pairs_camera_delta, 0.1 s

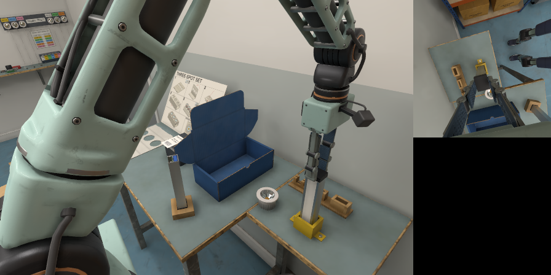R 268 74 586, 9 86 50, -79 36 -49, 33. Base. Camera 602, -9 -86 -51

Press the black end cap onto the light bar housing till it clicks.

position x=+1 y=+5 z=+3 rotation rx=+0.0 ry=+0.0 rz=-0.1 grip=-33
